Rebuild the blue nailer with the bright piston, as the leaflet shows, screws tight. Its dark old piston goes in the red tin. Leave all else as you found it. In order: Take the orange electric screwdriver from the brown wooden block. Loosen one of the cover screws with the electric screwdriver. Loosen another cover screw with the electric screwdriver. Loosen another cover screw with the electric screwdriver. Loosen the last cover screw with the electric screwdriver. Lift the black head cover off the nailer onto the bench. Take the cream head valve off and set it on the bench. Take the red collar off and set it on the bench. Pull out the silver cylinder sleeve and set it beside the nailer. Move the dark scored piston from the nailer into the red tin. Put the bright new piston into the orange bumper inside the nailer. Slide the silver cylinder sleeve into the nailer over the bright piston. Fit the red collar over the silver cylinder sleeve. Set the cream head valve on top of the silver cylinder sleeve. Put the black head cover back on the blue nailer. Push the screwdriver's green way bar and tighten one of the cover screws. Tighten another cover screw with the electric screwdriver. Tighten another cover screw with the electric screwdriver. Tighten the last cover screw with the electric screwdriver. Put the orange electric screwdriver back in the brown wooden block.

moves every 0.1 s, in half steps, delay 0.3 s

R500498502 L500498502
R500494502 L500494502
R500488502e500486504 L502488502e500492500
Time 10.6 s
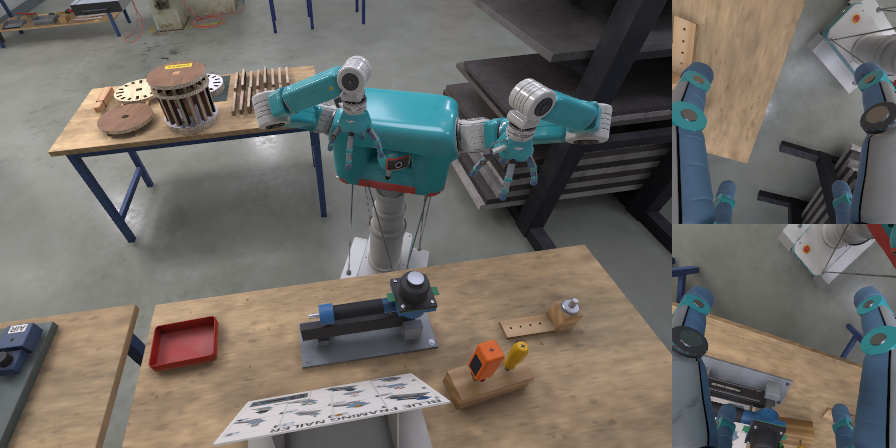C547 R506650455500600501596500471126t500427623i572500623m500572623r428500623e448632481 L599656427500600500405500530126t500573623i573500623m500427623r427500623e657637453

R502478502e500476506 L502478502e502480502
R502468504e500468506 L502468504e502470504
R502462504e502464504 L500462504e500464502
R500454502e502458504 L500454502e498460502
R500446502e506454506 L500446500e496456502
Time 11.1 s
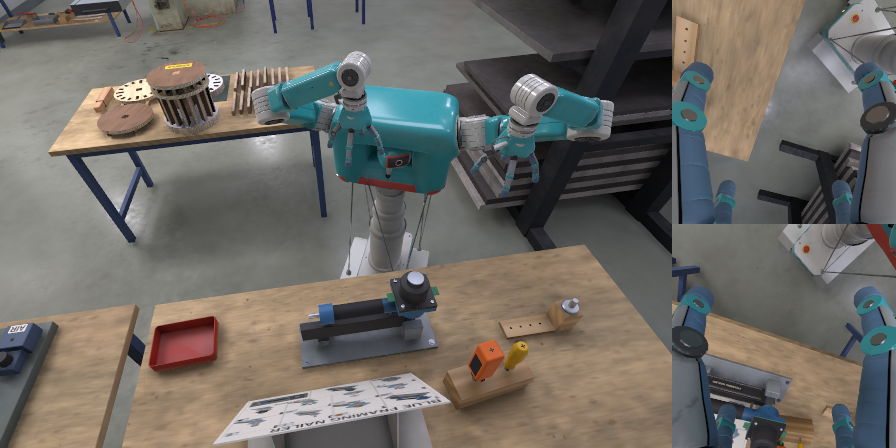C547 R506646455500600501596500471126t500427623i572500623m500572623r428500623e448627482 L599652427500600500405500530126t500573623i573500623m500427623r427500623e657633454

R500450502e506456504 L500448502e496458502
R502456502e502460504 L500456504e500460502
R502456502e502460502 L502456502e500460502
R500454502e502458502 L500456500e500458502
R500454502e502458504 L500456502e500458502
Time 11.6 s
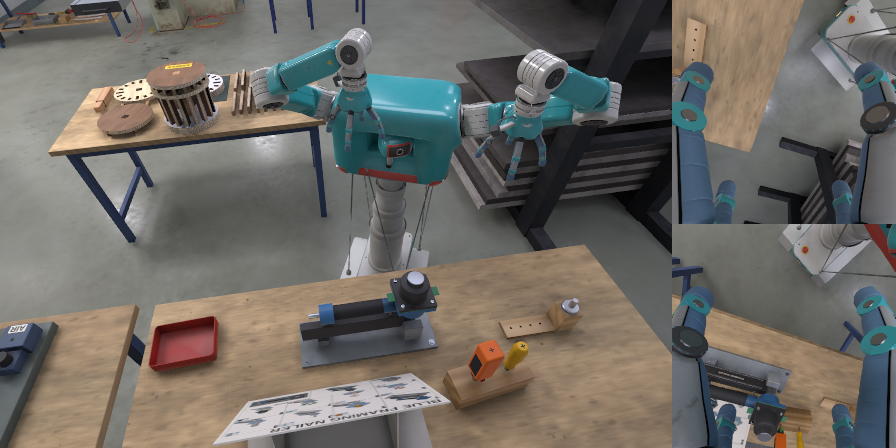C547 R506633455501600501596500471126t500427623i572500623m500572623r428500623e449615483 L599639427500600500405500530126t500573623i573500623m500427623r427500623e656621454

R500460500e500460502 L500458502e500462502
R502458500e500460502 L500456502e500460502
R502458502e500460502 L500458500e500460502
R500456502e500460502 L502458502e500460502
R500458502e500460502 L502458502e502462500
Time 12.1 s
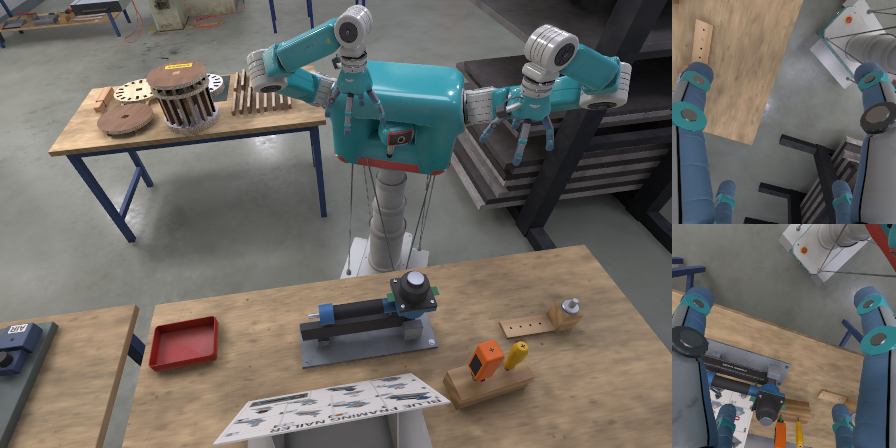C547 R506622455501600501596500471126t500427623i572500623m500572623r428500623e449603484 L599627427500600500405500530126t500573623i573500623m500427623r427500623e656610454

R500458502e500460502 L500456502e500460500
R500456500e500460502 L500456502e500458502
R500458500e500460502 L500458502e500460502
R500458502e500460502 L500458502e500462500
R500458502e500462500 L500458500e500462500
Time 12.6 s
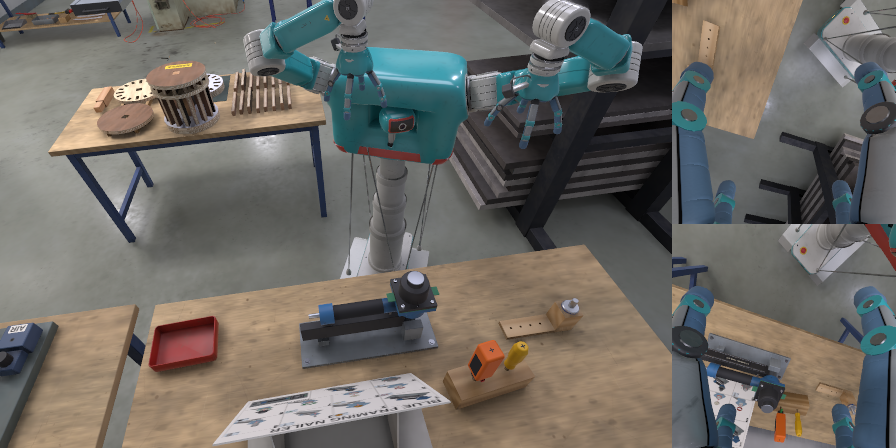C547 R506610455501600501596500471126t500427623i572500623m500572623r428500623e450592484 L599616427500600500405500530126t500573623i573500623m500427623r427500623e656598455

R500458502e500462500 L502458500e500460500
R500458502e500460500 L502458502e500460500
R502456502e500458502 L500458502e500460500
R502456502e500458502 L500456502e500460500
R500456502e500460500 L500456502e500460500
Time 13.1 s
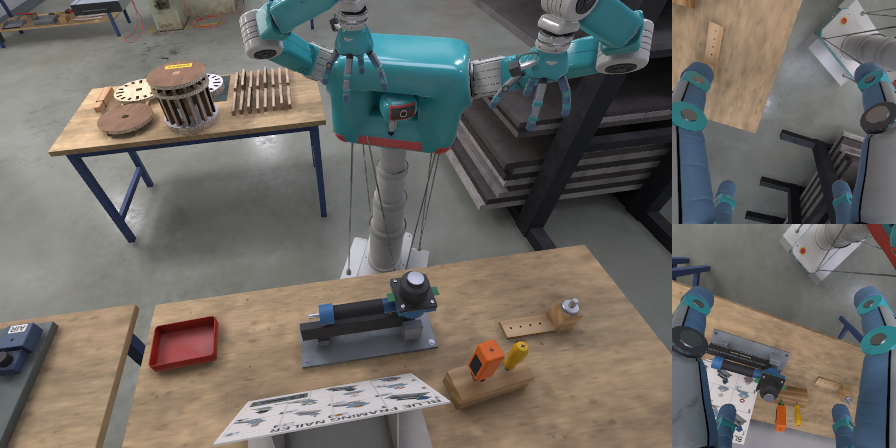C547 R506598455501600501596500471126t500427623i572500623m500572623r428500623e450581485 L599604427500600500405500530126t500573623i573500623m500427623r427500623e656587455

R500458502e500462500 L500458502e500460500
R500464502e498464500 L500464502e502462502
R502472502e494468498 L502470502e506466502
R500480502e496478498 L502480502e504476500
Re498490500 L500490502
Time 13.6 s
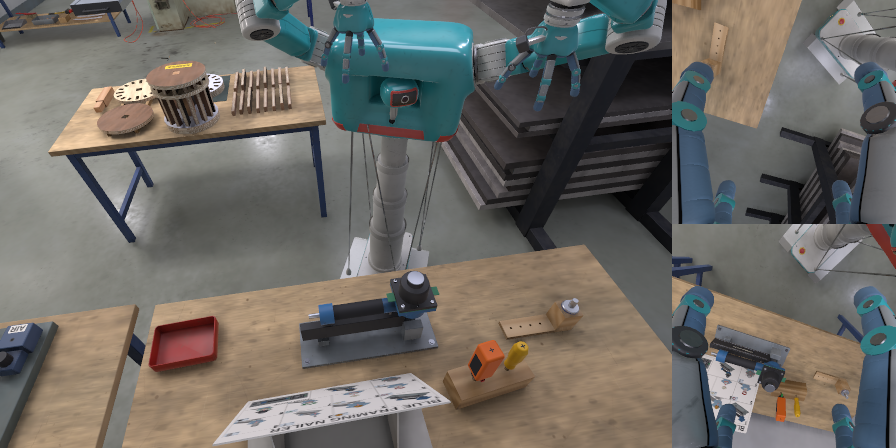C547 R506589455501600501596500471126t500427623i572500623m500572623r428500623e450570485 L599594427500600500405500530126t500573623i573500623m500427623r427500623e656576455

hold
hold
hold
L502496502
R502496502 B505500504
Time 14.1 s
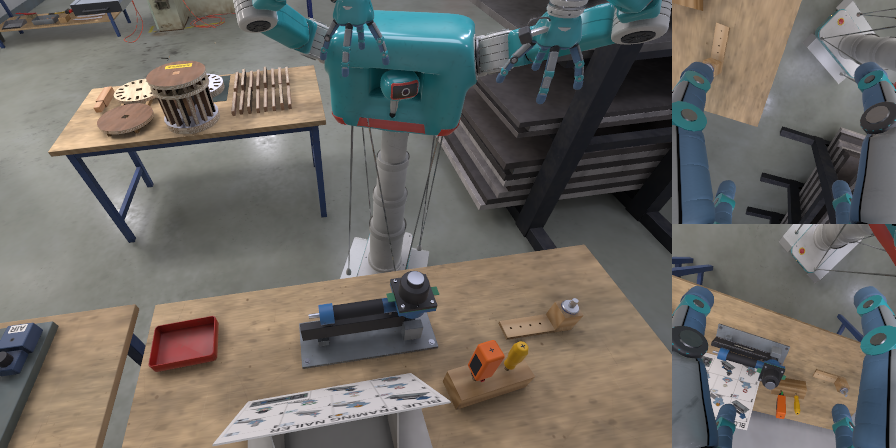C547 R505587455501600501596500471126t500427623i572500623m500572623r428500623e449567485 L599592427500600500405500530126t500573623i573500623m500427623r427500623e656573455

B516500513
B528501526
B539501537
B549502545
R500498498 L500498500 B556503552
B561504553
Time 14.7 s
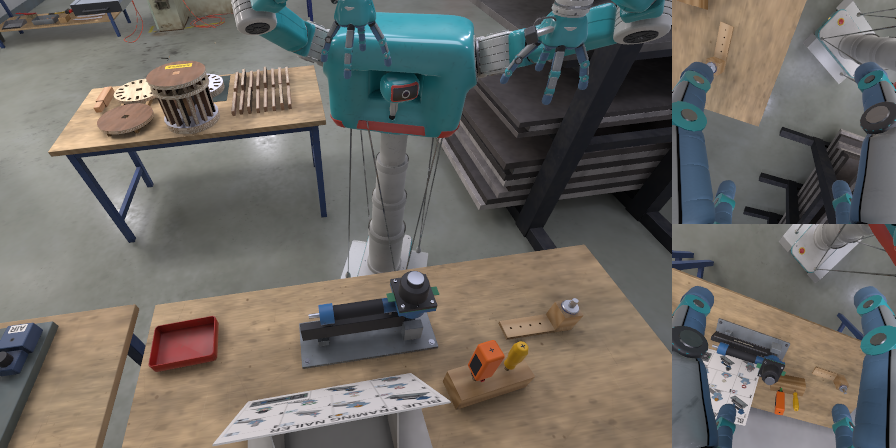C547 R507586445501600501597500475126t500427623i572500623m500572623r428500623e449567468 L601592421500600499403500525126t500573623i573500623m500427623r427500623e658573451

B562506549
B561506546
B556507536
B549508523
B539509511
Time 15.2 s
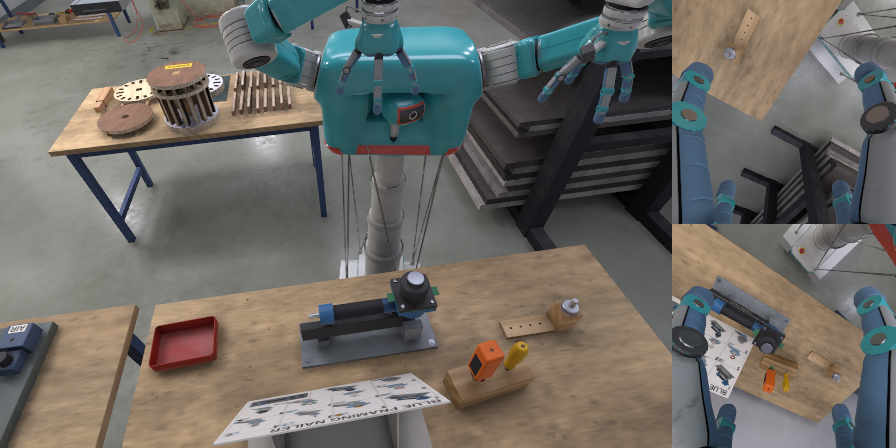C547 R519586407500600501600500497126t500427623i572500623m500572623r428500623e458567416 L616592404500600500400500504126t500573623i573500623m500427623r427500623e665573447

R498496506 L500496504 B527510501
B513511489
hold
hold
hold
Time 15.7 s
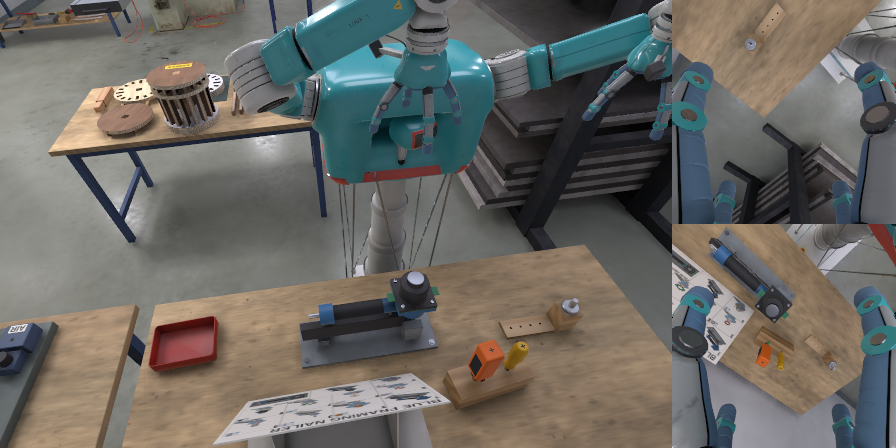C547 R530587382500600502599500510126t500427623i572500623m500572623r428500623e465567390 L627593393500600500400500490126t500573623i573500623m500427623r427500623e668573441

hold
hold
hold
hold
hold
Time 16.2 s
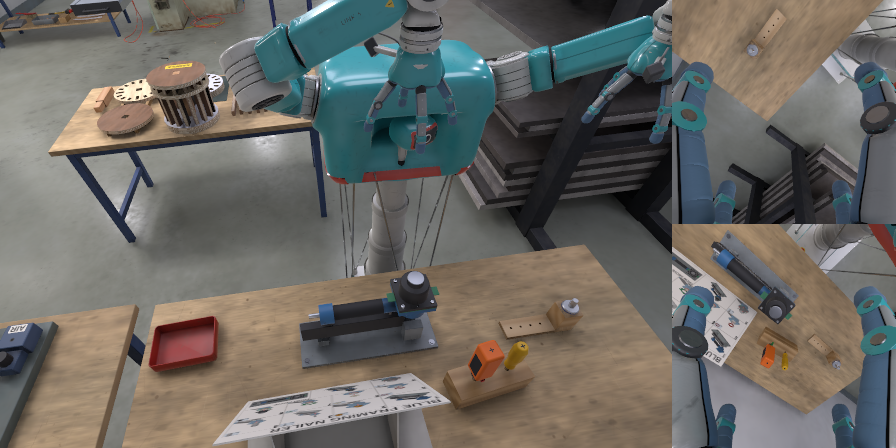C547 R527586384500600501600500507126t500427623i572500623m500572623r428500623e464567392 L625592391500600500400500494126t500573623i573500623m500427623r427500623e668573438

hold
B500500500
B500500504
B500500513
B500500528
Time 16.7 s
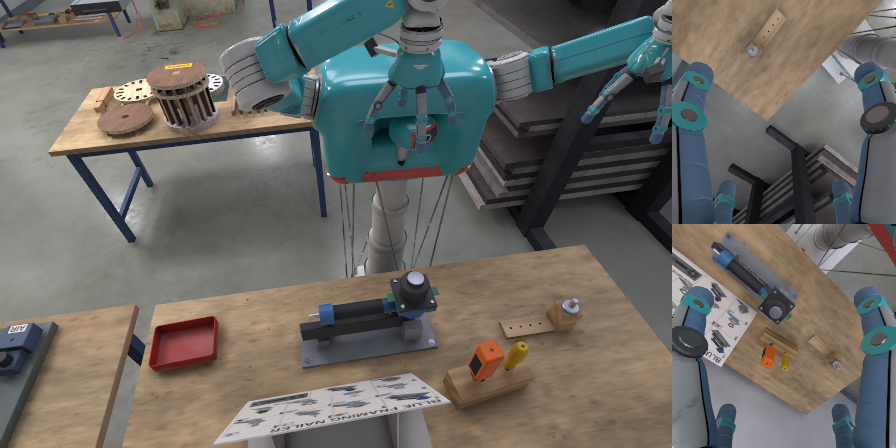C547 R527586384500600501600500507126t500427623i572500623m500572623r428500623e464567392 L624592391500600500400500494126t500573623i573500623m500427623r427500623e668573438

B501501541
L502498506 B501502551
R502498500 B501504559
R502498500 L502498500 B502505567
B502507571
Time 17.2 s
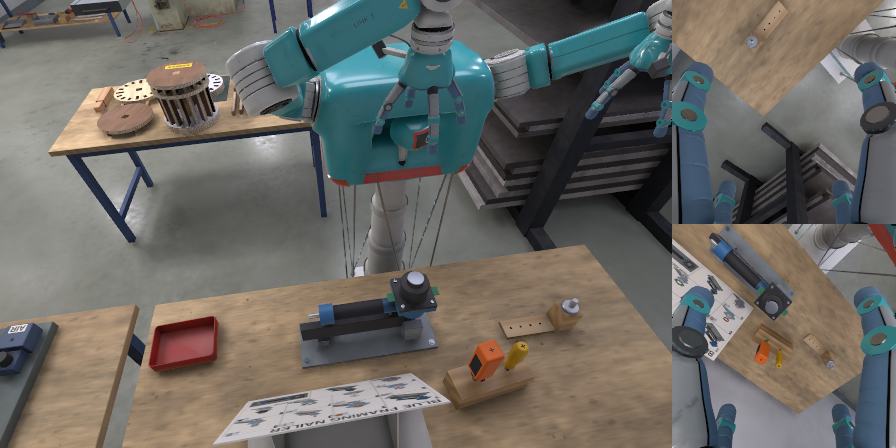C547 R534586383500600501599500516126t500427623i572500623m500572623r428500623e472567384 L630592399500600500401500485126t500573623i573500623m500427623r427500623e670573452

R502498500 B502509571
B502512570
B502514565
B503517561
B503519557
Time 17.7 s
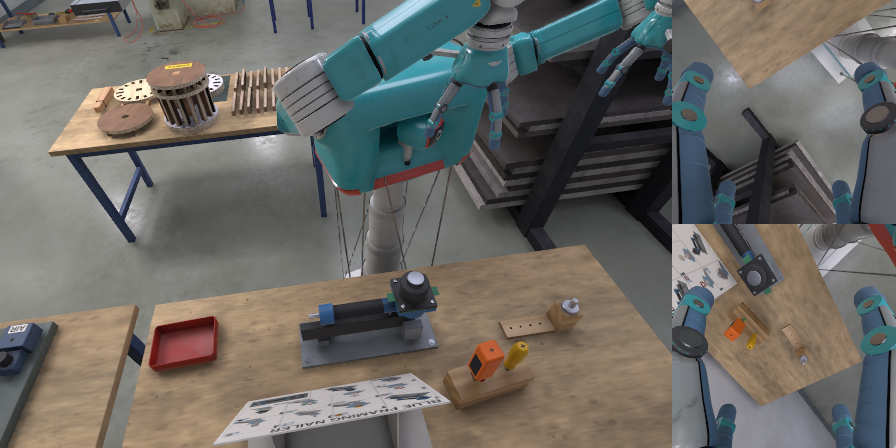C547 R556586384500600501591500542126t500427623i572500623m500572623r428500623e496567368 L644592425500600500409500459126t500573623i573500623m500427623r427500623e668573487

B504521545
B504522537
B504524522
L498498498 B504525510
hold
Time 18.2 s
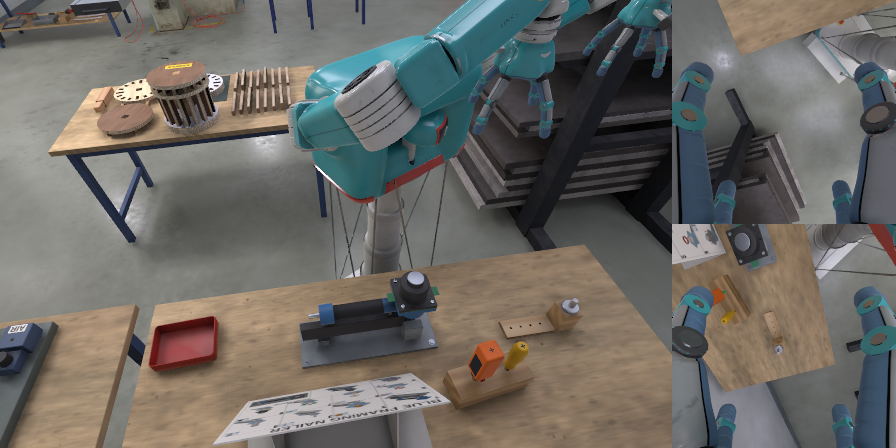C547 R572586389500600501580500560126t500427623i572500623m500572623r428500623e515567360 L650592448500600500420500440126t500573623i573500623m500427623r427500623e660573511

R496496504
hold
hold
hold
R497522484500516500500t500507500i494500500m500494500r506500500e481498491 L495526492500490500500t500493500i493500500m500507500r507500500 B500500500
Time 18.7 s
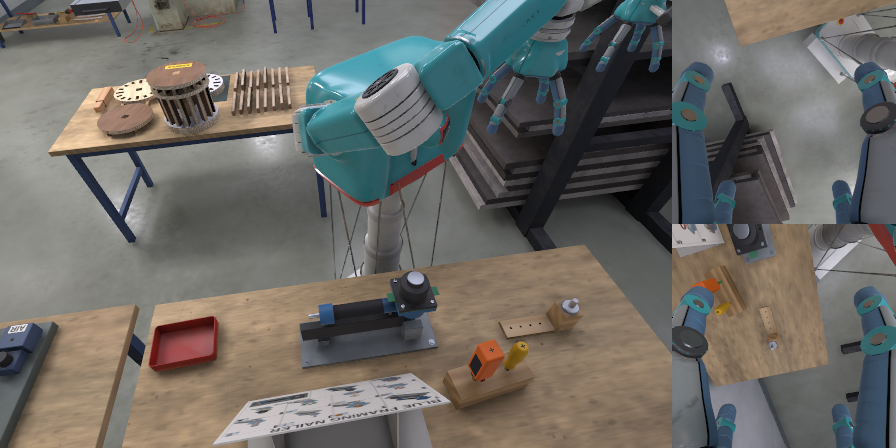C547 R574586389500600501578500562126t500427623i572500623m500572623r428500623e517567360 L650592450500600500421500438126t500573623i573500623m500427623r427500623e660573513

R496548464500532500500t500512500i488500500m500488500r512500500e459494483 L487556483500480500500t500488500i488500500m500512500r512500500
R493566451500542500500t500511500i489500500m500489500r511500500e451492483 L481576477500474500500t500489500i489500500m500511500r511500500
R494576439500552500500t500509499i490500499m500490499r510500499e453500479 L482590469500470500500t500491500i489500500m500511500r511500500
R496584434500556500500t500506500i490500500m500490500r510500500e464518472 L484600463500468500500t500494500i489500500m500511500r511500500
R496586434500556500500t500505500i489500500m500489500r511500500e472530470 L484600465500466500500t500495500i490500500m500510500r510500500
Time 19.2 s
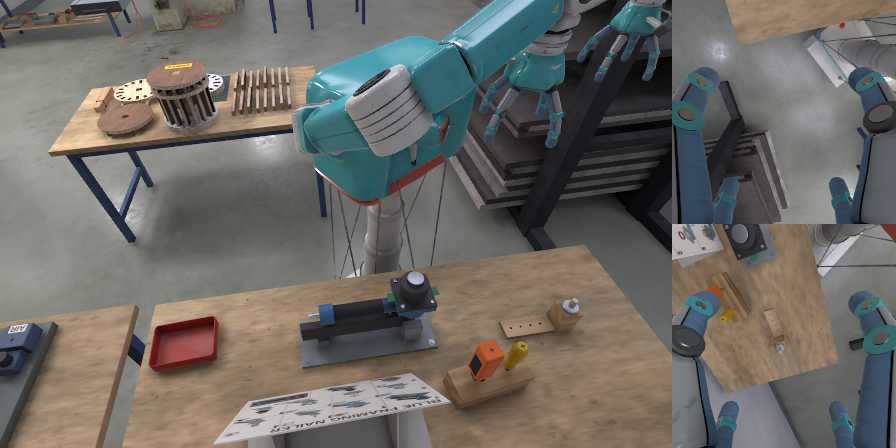C547 R573594384500600501587500548113t500437624i563500624m500563624r437500624e510566357 L648601447500600500428500431113t500563623i563500624m500437624r437500624e661576513

R494586437498554500500t500505500i488500500m500488500r512500500 L482598467498466500500t500495500i496500500m500504500r504500500
R494584439498554500500t500506500i489500500m500489500r511500500 L480598469498466500500t500494500i497500500m500503500r503500500
R496584440500556498500t500508500i489500500m500489500r511500500 L480598469500468500500t500495500i485500499m500515499r515500499
R496584436500556498500t500508500i488500500m500488500r512500500 L482600467500468500500t500501500i499500500m500501500r501500500
R496584436498554500500t500509500i495500500m500495500r505500500 L484598467498468500500t500496500i494500500m500506500r506500500e509530454
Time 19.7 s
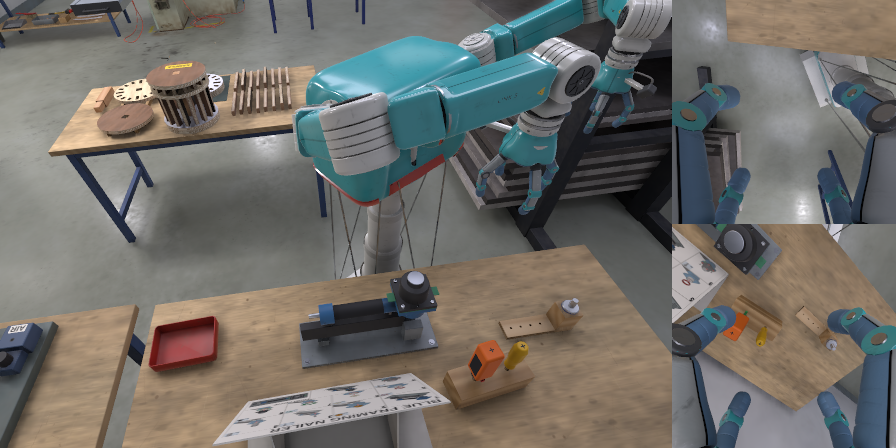C547 R573618365499600500600501498087t500447623i547500623m500547623r453500623e503574349 L644628437500600500453500412091t500553624i551500623m500449623r449500623e665582506

R494584437498554500500t500509500i495500500m500495500r505500500 L484592471498468498500t500499500i506500500m500494500r494500500
R494582439500556500500t500505500 L485576477500474498500
R494584437500556500500t500509499i483500496m500483496r517500496 L487558481500480500500
R496584436498554500500t500503500i498500500m500498500r502500500 L493530489498488500500
R496584438498554498500t500504499i496500499m500496499r504500499
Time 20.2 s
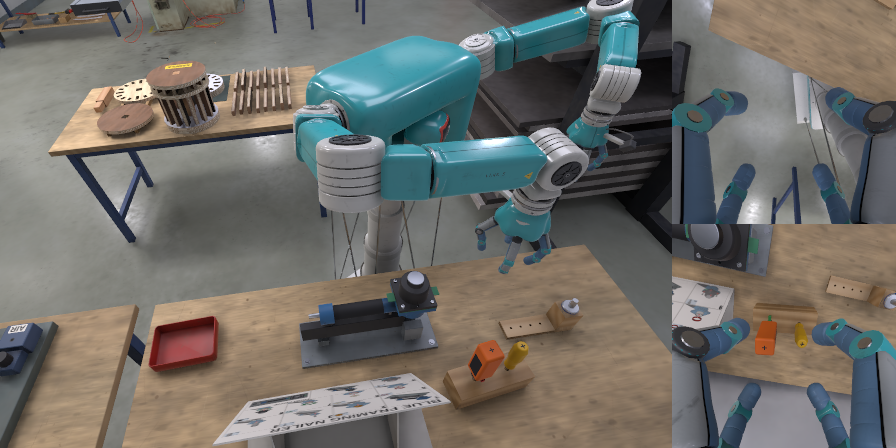C547 R572642347500600500585501447063t500460623i536500624m500536624r464500624e500585344 L639656428500600500481500402082t500549624i546500623m500454623r454500623e667591493

R496584444498554498500t500502500i506500501m500506501r494500501
R495582448498552500500 L498496502
R497572462500544500500
R497556478500534498500
R499530492498518498500
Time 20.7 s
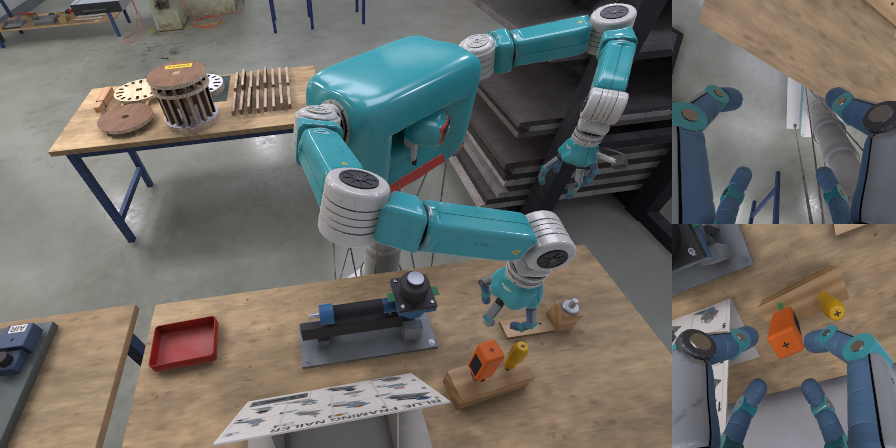C547 R571666330500600500546500411051t500466623i531500623m500531623r469500623e502598341 L638661426500600500489500401085t500550624i549500623m500451623r451500623e668593491

R498506500498506500500
hold
L500498502
hold
hold
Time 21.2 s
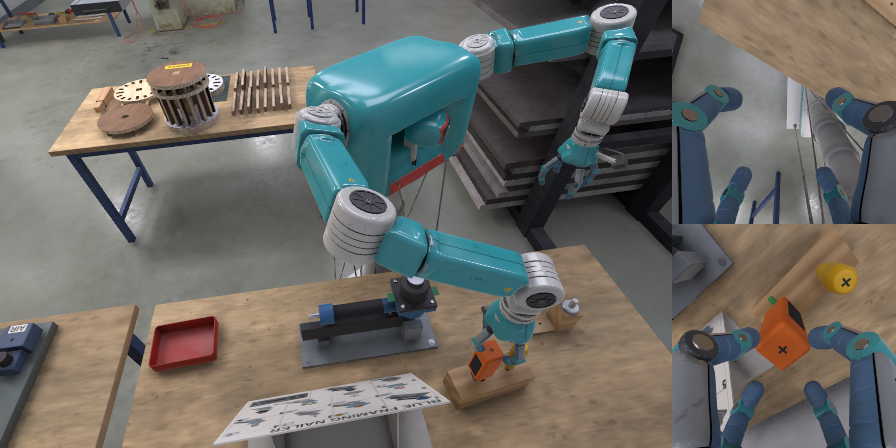C547 R571677325500600500526500403053t500467623i533500623m500533623r467500623e503603340 L638661426500600500488500401085t500550624i549500623m500451623r451500623e668593491

L498496504
R498492504
hold
L498496502
hold
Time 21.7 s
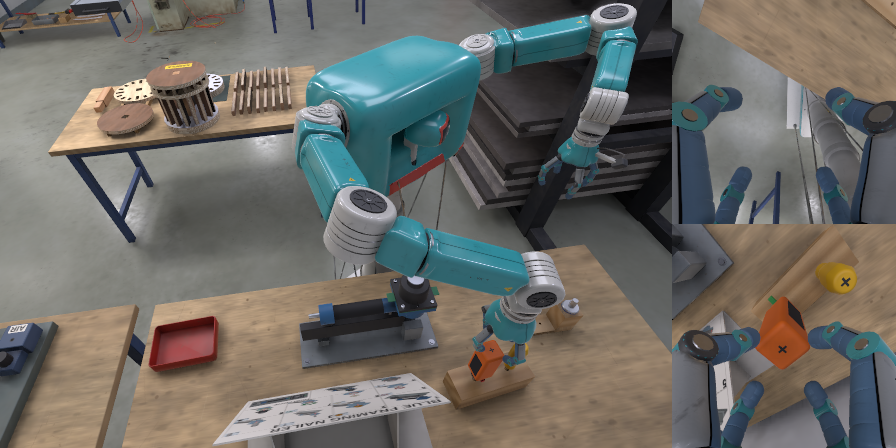C547 R571676325500600500526500403053t500467623i533500623m500533623r467500623e503603340 L638661426500600500488500401085t500550624i549500623m500451623r451500623e668593491

hold
R496522498500502500500e506508500
R492548495500506500500e504518500 L498496500
R494558498
R498558500
